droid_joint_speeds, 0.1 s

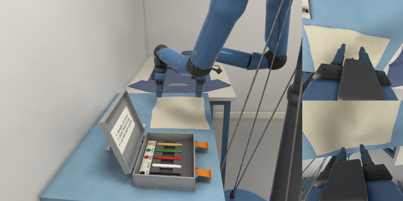R joints -20 -12 116 1 -98 -8, 358 -109 100, 8 5 -100, 47 -88 0, 45. L joints -28 24 72 -5 -93 56, 540 -12 102, 9 4 -100, 47 -88 0, 45. Torso joints 821. Base. Camera -147 931 579, 57 -72 -41, -80 -60 -7

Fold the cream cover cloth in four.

[-0.06, 0.03, -0.08, -0.04, 0.02, 0.05, 0.52, 0.04, 0.02, -0.09, 0.06, 0.04, -0.03, 0.52, -0.001, 0.001, -0.004, 0.00]
